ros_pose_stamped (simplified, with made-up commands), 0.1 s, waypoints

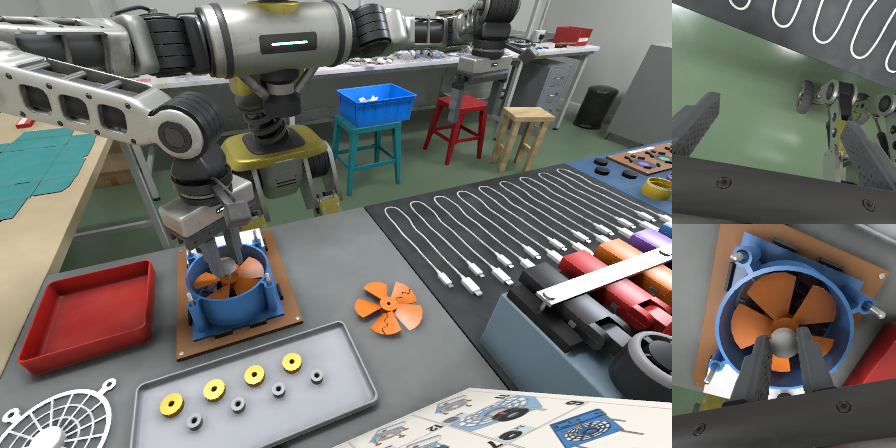R 398 -236 882, 0 0 -100, 45 -89 0, 24. L 266 381 972, 0 0 -100, 0 -100 0, 110. Base. Camera 789 -259 1223, -70 38 -60, 47 88 0
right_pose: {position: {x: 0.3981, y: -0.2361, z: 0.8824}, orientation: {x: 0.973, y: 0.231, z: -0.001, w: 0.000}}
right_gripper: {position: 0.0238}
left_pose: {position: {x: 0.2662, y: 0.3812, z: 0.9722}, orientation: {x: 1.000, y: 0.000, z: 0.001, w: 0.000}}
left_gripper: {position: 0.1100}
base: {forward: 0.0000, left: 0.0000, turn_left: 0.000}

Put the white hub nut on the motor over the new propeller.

right_pose: {position: {x: 0.3981, y: -0.2362, z: 0.8744}, orientation: {x: 0.974, y: 0.225, z: 0.000, w: 0.001}}
right_gripper: {position: 0.0002}
left_pose: {position: {x: 0.2669, y: 0.3814, z: 0.9730}, orientation: {x: 1.000, y: 0.000, z: 0.001, w: 0.000}}
base: {forward: 0.0001, left: 0.0000, turn_left: 0.000}
